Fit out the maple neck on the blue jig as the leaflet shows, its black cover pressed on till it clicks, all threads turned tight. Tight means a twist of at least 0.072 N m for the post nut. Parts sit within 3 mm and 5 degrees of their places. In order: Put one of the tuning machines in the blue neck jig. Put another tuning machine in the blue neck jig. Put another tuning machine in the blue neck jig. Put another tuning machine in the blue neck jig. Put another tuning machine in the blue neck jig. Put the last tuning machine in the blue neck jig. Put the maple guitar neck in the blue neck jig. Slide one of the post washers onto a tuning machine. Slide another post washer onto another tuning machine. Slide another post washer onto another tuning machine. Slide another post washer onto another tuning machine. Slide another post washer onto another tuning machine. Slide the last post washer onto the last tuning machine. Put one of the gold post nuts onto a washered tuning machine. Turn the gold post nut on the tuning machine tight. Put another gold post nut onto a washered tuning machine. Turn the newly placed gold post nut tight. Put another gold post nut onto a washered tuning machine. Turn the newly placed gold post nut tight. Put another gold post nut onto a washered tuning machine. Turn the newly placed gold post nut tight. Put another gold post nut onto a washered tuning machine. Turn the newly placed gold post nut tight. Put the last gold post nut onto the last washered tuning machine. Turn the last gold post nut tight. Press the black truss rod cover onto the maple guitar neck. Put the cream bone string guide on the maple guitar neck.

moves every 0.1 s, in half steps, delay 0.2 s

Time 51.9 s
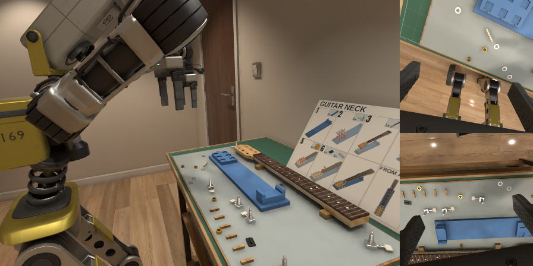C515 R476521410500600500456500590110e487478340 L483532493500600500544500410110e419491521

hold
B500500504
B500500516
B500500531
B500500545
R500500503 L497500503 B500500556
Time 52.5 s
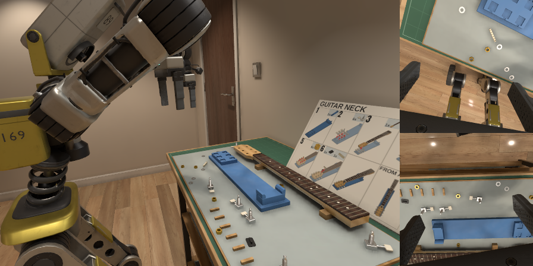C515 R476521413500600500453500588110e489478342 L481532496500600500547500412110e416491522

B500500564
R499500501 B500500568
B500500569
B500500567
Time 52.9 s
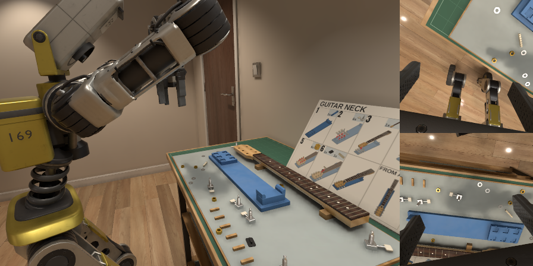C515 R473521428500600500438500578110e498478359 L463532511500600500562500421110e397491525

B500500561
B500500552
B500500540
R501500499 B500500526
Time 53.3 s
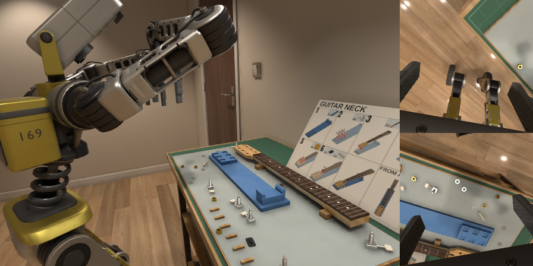C515 R467521444500600500423500564110e506478382 L441532523500600500576500435110e372491523

L503500500 B501500511
L504500499 B508500502
R501500499 B523500499
B538500499
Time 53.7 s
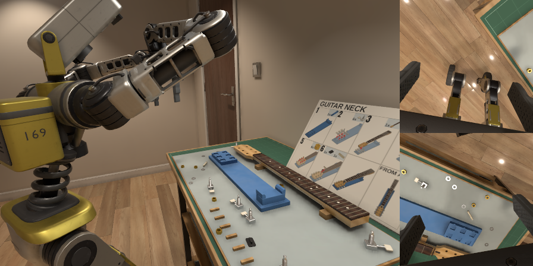C515 R465521450500600500419500559110e508478393 L434532527500600500580500441110e363491521

B547500500
B547500501
B539500500
B525500500
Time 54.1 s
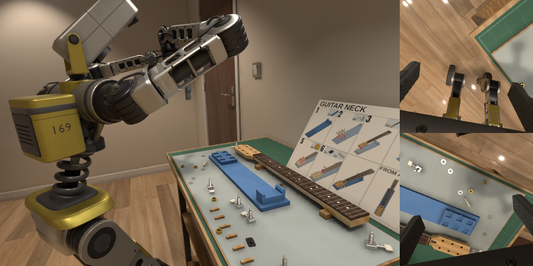C515 R475521463500600500419500559110e516478404 L444532540500600500580500440110e372491533

L497498497 B509500499
B499500490
B497500477
R501500499 B499500463
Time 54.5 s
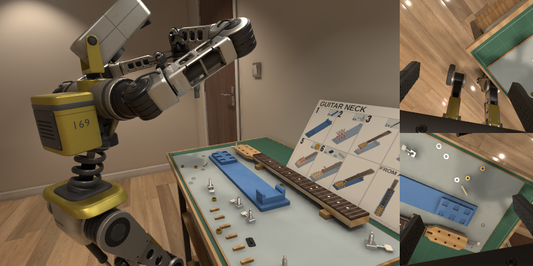C515 R481521471500600500420500559110e524478414 L450533548500600500580500440110e379491543

L504500502 B500500450
R501500499 L503500500 B501500440
R500500497 B501500434
L501500499 B500500430
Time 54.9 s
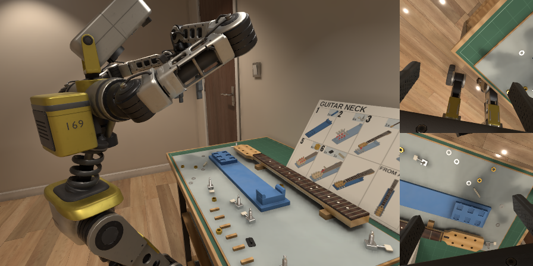C515 R485521460500600500428500569110e521478400 L465532541500600500572500430110e391491545

B500500429
B500500432
B500500438
R500500500 B500500447
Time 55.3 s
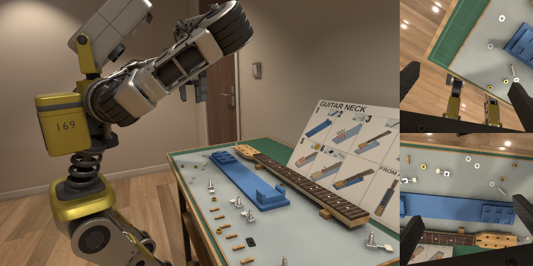C515 R490521442500600500444500583110e512478377 L488532525500600500555500417110e417491545

B500500457
L499500501 B500500470
B500500484
R500500503 L497500503
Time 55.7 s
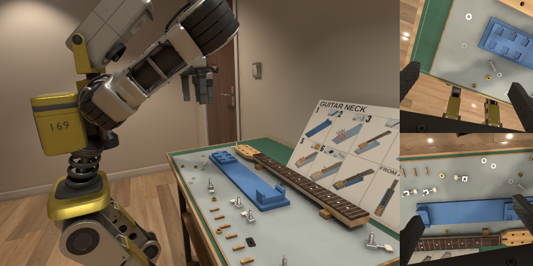C515 R491521429500600501458500591110e502478359 L502532511500600500542500409110e436491542

hold
hold
R500500500
hold
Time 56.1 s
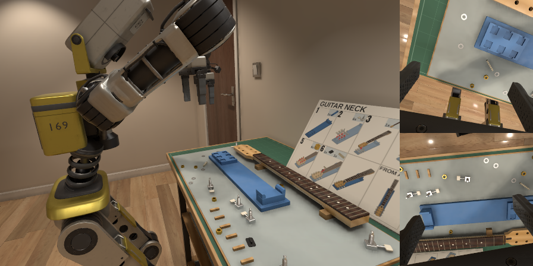C515 R491521428500600500459500591110e500478357 L503532510500600500540500408110e439491541

hold
R515506508501514499500 L488494490500502500500
R532512517500530497500 L474486478500504500500
R542516524500546497500 L461478468500506500500
R544518527500558494500 L450472459499508501500
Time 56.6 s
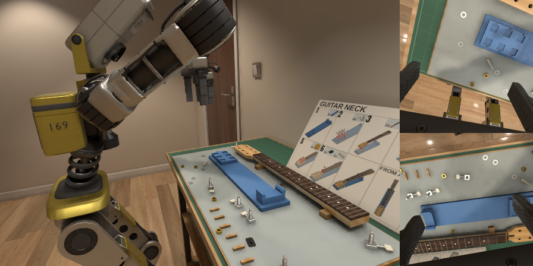C515 R494522429501600501467499594110e500478357 L501531508500600500539500408110e438491541

R545518524502564493500e501488521 L442468450500512503500
R542516521500566492500e498484521 L435464446500514503500
R539514521499564493500e499488525 L432462443499516501500
R536514521497564494500e500490530 L432462443497516503500
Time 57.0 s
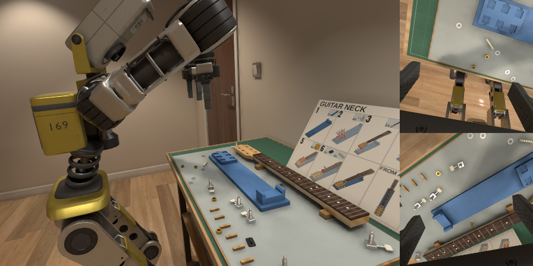C515 R504526434504600500511500599110e502477362 L489525499499600500532500405110e435488543

R536514518497564494500e502490531 L432464443498516504500
R536514518499564493500e502490531 L434464444500516503500
R538514520497564494500e502494537 L441468449500514503500
R538514520496564496500e503496541 L448472456500510503500
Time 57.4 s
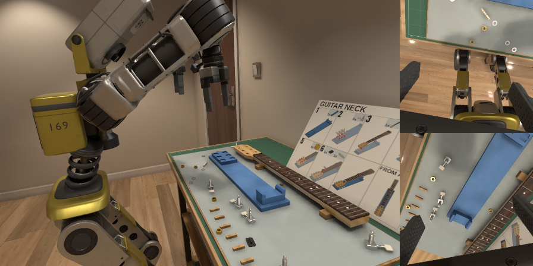C515 R512529438507600494558501582110e502475369 L474517486498600500520500402110e432483542

R540518522496564496500e504498545 L460478466499506501500
R543518523496562496500 L471484475499504501500
R539516521496550498500 L485492487
R532514517496534498500 L496496496
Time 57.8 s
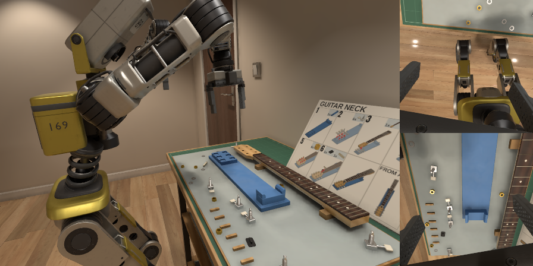C515 R521532443506599488590500544110e503474378 L463511478497600500514500401110e431477539

R518508510499516499500
R506502503501504499500 L500500500
hold
hold
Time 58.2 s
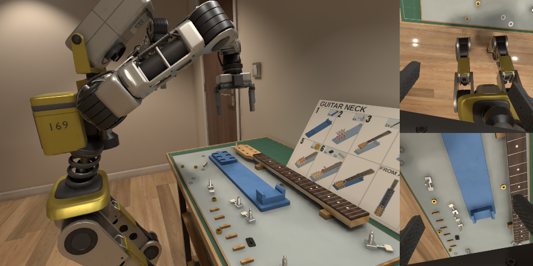C515 R527535446503599484597501523110e504475385 L462510477497600500513500401110e431476538

R492514497500500500460 L502512517500496500500
R482532492503502500460 L505526537500492500500
R472550488503504500460 L507538557500486500500e468530536
R467562485504504502460 L509546568500480500500e458534540
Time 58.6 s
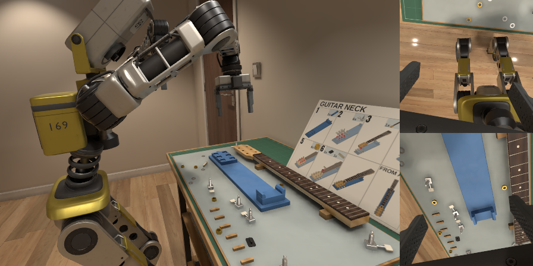C515 R525537445504599485597500523087e504476385 L462512479497600500515500401110e431477539

R460574480507506502467 L509552580500476500500
R455582479508508500500e508520471 L509556585501470499500
R453584479510508502500e508520473 L510558587501466499500
R453584479508508503500 L511560588501464499500
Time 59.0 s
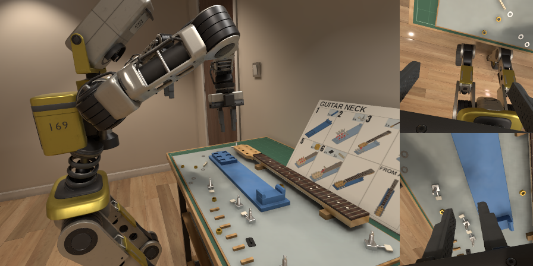C515 R517552441503599489598500519029e506479379 L464523495497600499531500405110e422485548

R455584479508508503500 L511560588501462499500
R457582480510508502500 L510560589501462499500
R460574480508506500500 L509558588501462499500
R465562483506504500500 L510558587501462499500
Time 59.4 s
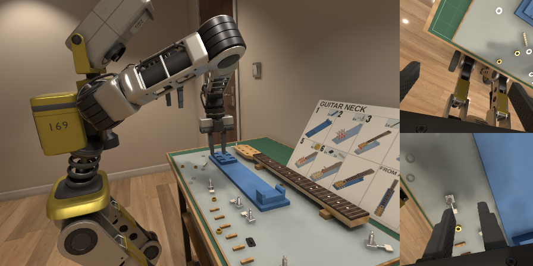C515 R507571437501600496599500513029e508485374 L467536515498600499557500418110e411496555

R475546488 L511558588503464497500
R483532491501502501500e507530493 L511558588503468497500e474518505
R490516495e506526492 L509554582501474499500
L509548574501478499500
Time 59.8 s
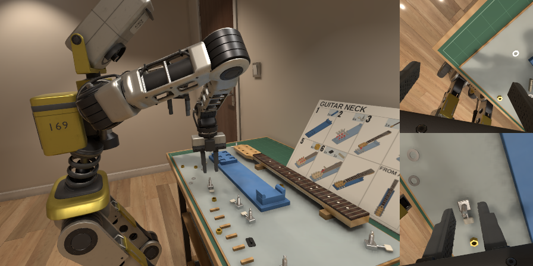C515 R500583434500600500600500510029e510491373 L470550535499600499578500437110e403503558

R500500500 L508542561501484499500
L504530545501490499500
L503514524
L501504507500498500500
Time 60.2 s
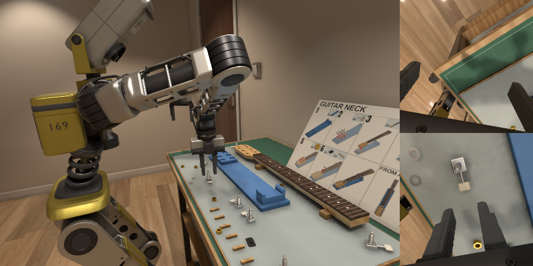C515 R499584433500600500600500509029e511494372 L471560550500600499586500449110e400507559

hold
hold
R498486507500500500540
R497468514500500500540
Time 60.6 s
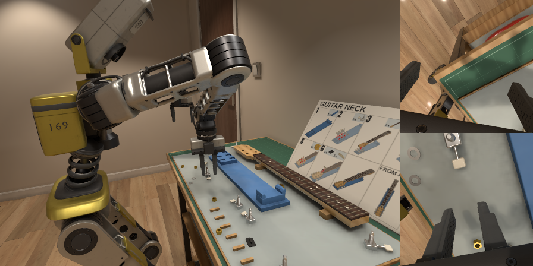C515 R499585433500600500600500509029e511494372 L472561552500600499587500451110e400507559

R498454521500500500540
R498442527500500500535
R498430532
R496424534
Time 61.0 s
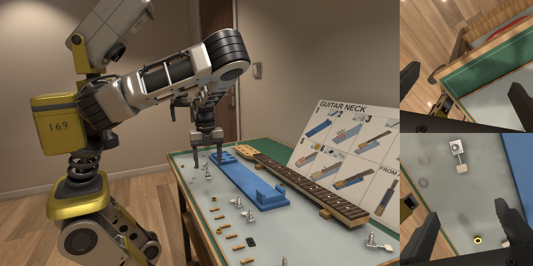C515 R499577437500600500600500509083e510491373 L472561552500600499587500451110e400507559

R495428532
R496438528
R498452521e490474512
R498466516
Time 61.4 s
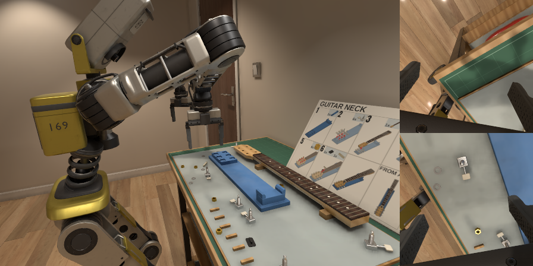C515 R498561444500600500600500509100e508485376 L472561552500600500587500451110e400507559

R498484510
R500496503
hold
hold
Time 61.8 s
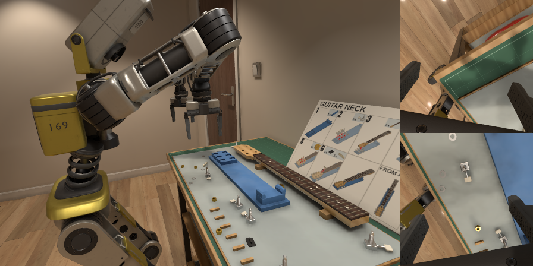C515 R498554447500600500600500509100e507481378 L472561552500600499587500451110e400507559

R508508485500498500460
R515518469500496500460
R521526453500492500460
R527534439500488500460
R533540427500484500469
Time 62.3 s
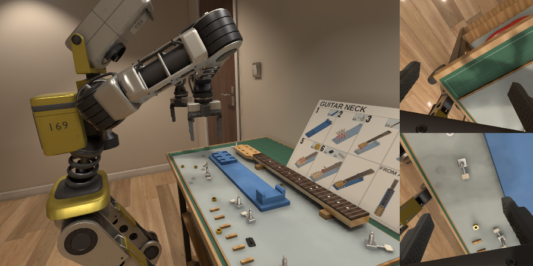C515 R499556444500600500599500511070e507482375 L472561552500600499587500451110e400507559

R536544422500482500500e491530423
R536544419500480500500e484530422
R536542419500478500500e480536423
R536544419500478500500
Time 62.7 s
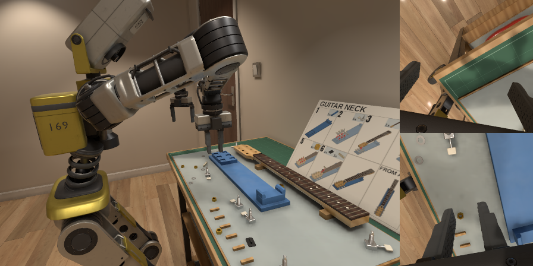C515 R506565428500600500597500522029e506489359 L472561552500600499587500451110e400507559

R534548422500480500500e475552433
R529550434499484499500e478548444
R523548448499488499500e483542464
R517540465500492500500e487536474
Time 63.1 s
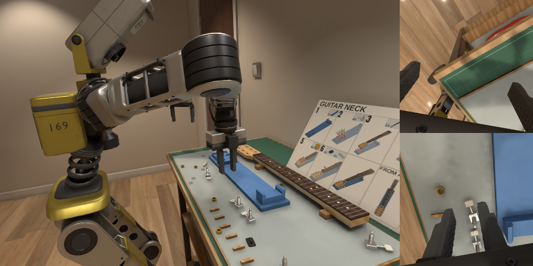C515 R514575410500600501592500538029e501498342 L472561552500600499587500451110e400507559

R511530479500496500500
R505516490
hold
hold
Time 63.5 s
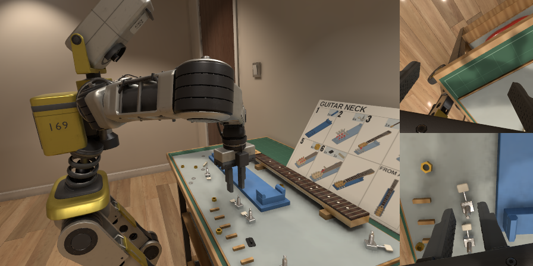C515 R517584402500600501590500544029e497506336 L472561552500600499587500451110e400507559

R503514494
R505528487497498500500
R505538487
R505540490
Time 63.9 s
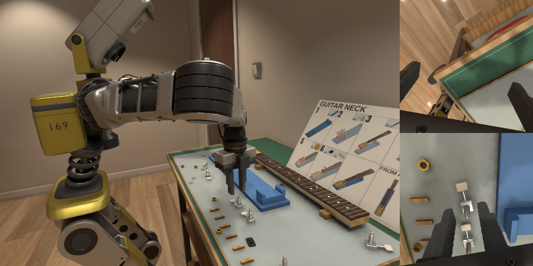C515 R518586401500600501590500544029e497507336 L472561552500600499587500451110e400507559

R503534494
R500524497
hold
R500502500
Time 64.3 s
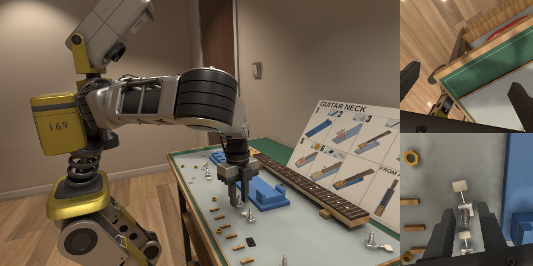C515 R519594398500600500589500545029e498509337 L472561552500600499587500451110e400507559

hold
hold
R500500500500500500471
hold
hold
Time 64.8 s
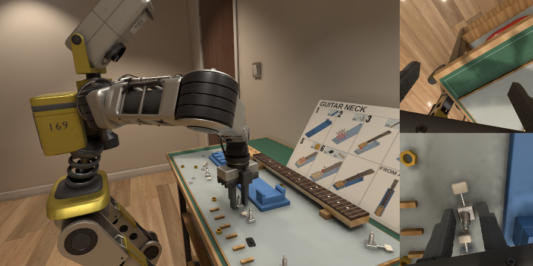C515 R519596398500600500589500545029e498510337 L472561552500600499587500451110e400507559

hold
R500490500
R500472500
R500450503
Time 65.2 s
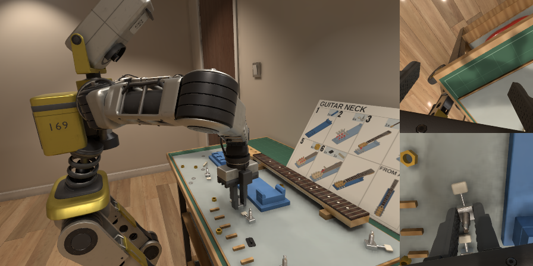C515 R519595398500600499589500545019e498510337 L472561552500600499587500451110e400507559

R500430506
R498428527500494500500
R497442561500484500500
R494464588499470501500
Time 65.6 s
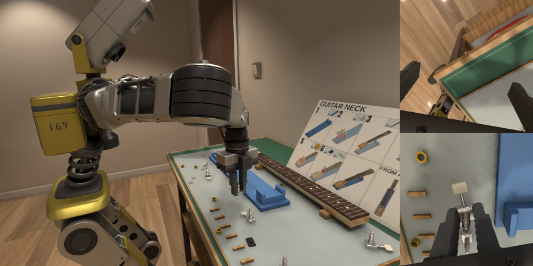C515 R519583400500600500589500545019e496507335 L472561552500600499587500451110e400507559

R495486600500456500500
R494498605500444500500
R494500605501436501500e538490602
R494500605503432500500
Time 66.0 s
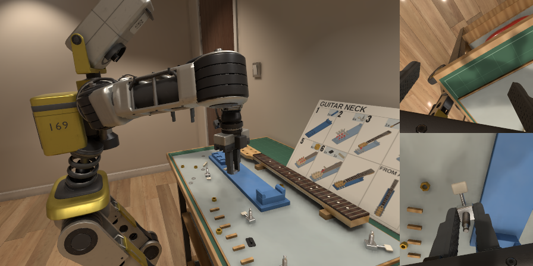C515 R518576419500600499573500568019e505502348 L472561552500600500587500451110e400507559

R494500605503430500500
R494500605501432501500
R493500603500432500500
R493500603501436499500
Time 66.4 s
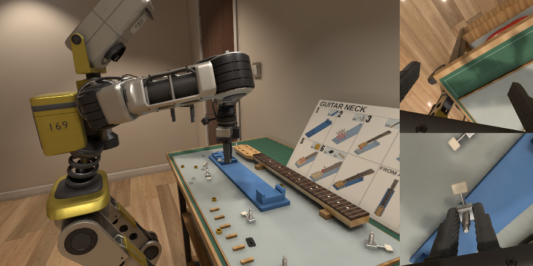C515 R517576443500600500529501596019e512502371 L472561552500600500587500451110e400507559

R494500605503444500500
R496506595501456501500
R496514581501470499500
R497524555501484499500
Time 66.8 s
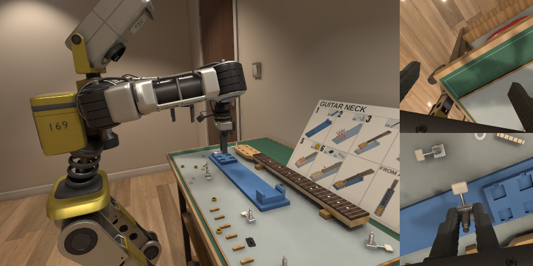C515 R516577466499600500483500599019e513505393 L472561552500600500587500451110e400507559

R501530524
R503526503
R501514499
hold
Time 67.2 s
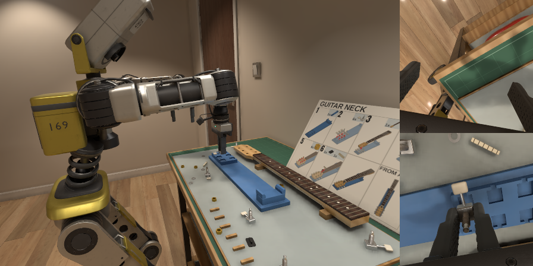C515 R516582476500600500473500596019e511510406 L472561552500600500587500451110e400507559

hold
R501510499499500499500
R503522500499498499500
R501526501
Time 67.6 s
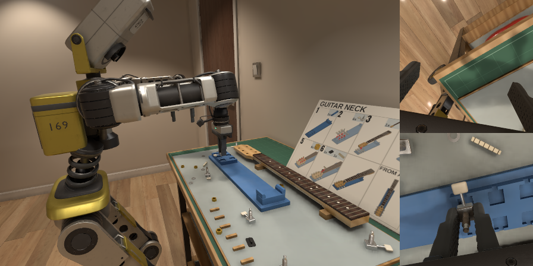C515 R516583476500600500473500596019e511511406 L472561552500600499587500451110e400507559

R500522500
R500516500e500504503
R500510500e500498503
R500504500
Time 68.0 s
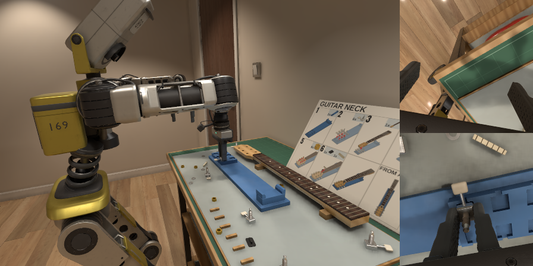C515 R516589476500600500472501596019e510513407 L472561552500600499587500451110e400507559

hold
hold
R500502500500500500510
hold
hold
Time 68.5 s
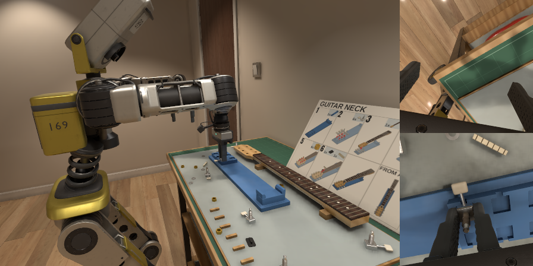C515 R516589476500600500472500596019e510513407 L472561552500600499587500451110e400507559

hold
R500492500
R500476500
R503456492
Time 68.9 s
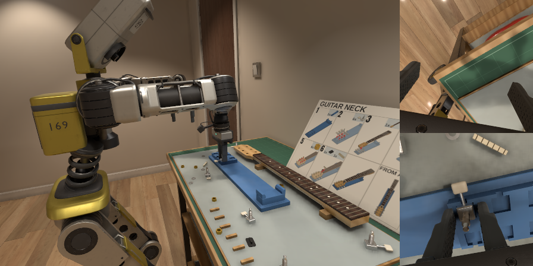C515 R516589476500600500472500596029e510513407 L472561552500600499587500451110e400507559

R502444476
R504450452500508500500
R507472422500522500500
R510490406499534501500
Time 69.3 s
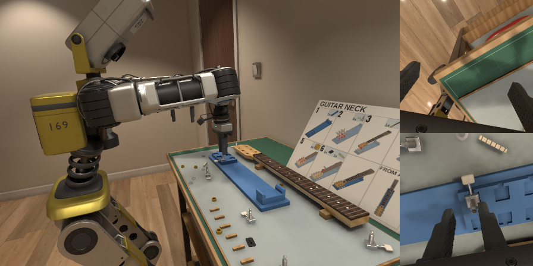C515 R516579472501600500473500596029e511508404 L472561552500600499587500451110e400507559

R510498400499540501500
R509500398500546500500
R509500398500552500500e494488406
R510500400499554501500e487488408
